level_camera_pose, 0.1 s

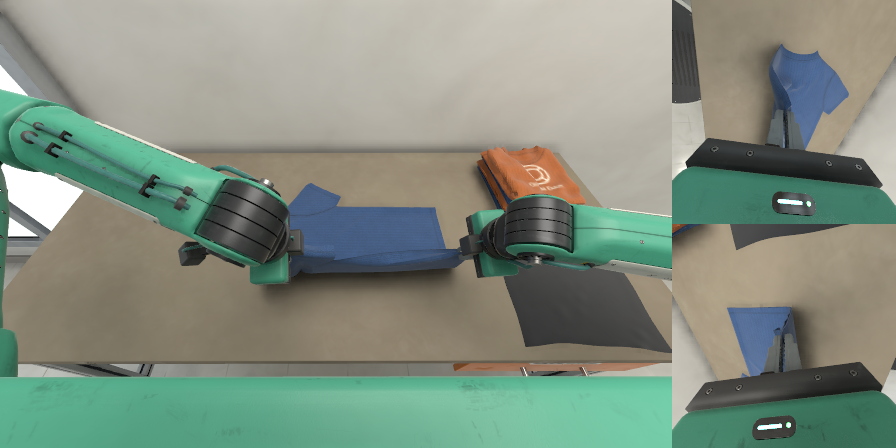R 267 481 299, 0 92 39, 6 39 -92, 4. L -93 412 251, 1 93 38, -6 -38 92, 4. Base. Head 0 52. Camera 1408, 0 79 61, 100 0 0
R567620325500592539506539408004 L477603313501593538494462592004 B500500500 E500500

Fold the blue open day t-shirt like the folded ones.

R567621324501593537506537407006 L477604312500593536494464593006
